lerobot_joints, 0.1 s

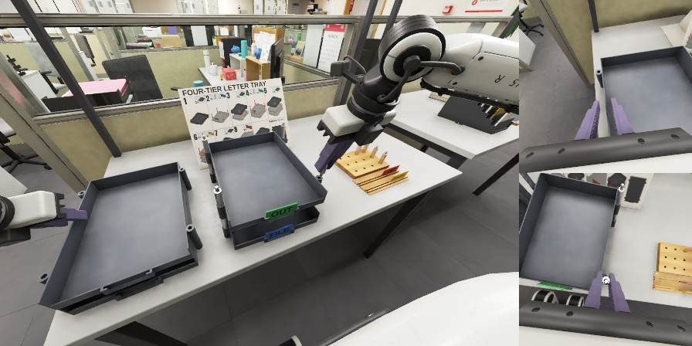R joints 130 72 -109 124 -83 88 49, 418 -309 180, 31 1 -95, 3 -100 0, 14. L joints 119 63 -124 119 -116 59 66, 543 300 97, 58 2 -81, 4 -100 0, 28. Torso joints 260. Base. Head -21 41. Camera 149 -30 457, 70 -27 -66, -36 -93 0
{"right_j1.pos": 129.6, "right_j2.pos": 72.2, "right_j3.pos": -109.0, "right_j4.pos": 124.1, "right_j5.pos": -83.2, "right_j6.pos": 87.5, "right_j7.pos": 48.9, "right_grip.pos": 11, "left_j1.pos": 118.9, "left_j2.pos": 62.9, "left_j3.pos": -123.9, "left_j4.pos": 118.6, "left_j5.pos": -115.5, "left_j6.pos": 58.7, "left_j7.pos": 65.9, "left_grip.pos": 22, "t1.pos": 260.3, "forward.pos": 0.0, "left.pos": 0.0, "turn_left.pos": 0.0, "pan.pos": -21.1, "tilt.pos": 41.0}

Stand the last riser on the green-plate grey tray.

{"right_j1.pos": 128.7, "right_j2.pos": 72.2, "right_j3.pos": -109.4, "right_j4.pos": 124.1, "right_j5.pos": -84.3, "right_j6.pos": 86.4, "right_j7.pos": 48.9, "right_grip.pos": 0, "left_j1.pos": 114.4, "left_j2.pos": 63.3, "left_j3.pos": -122.3, "left_j4.pos": 118.7, "left_j5.pos": -119.3, "left_j6.pos": 57.9, "left_j7.pos": 67.6, "left_grip.pos": 22, "t1.pos": 259.5, "forward.pos": -0.2, "left.pos": 0.0, "turn_left.pos": 0.0, "pan.pos": -21.2, "tilt.pos": 41.1}
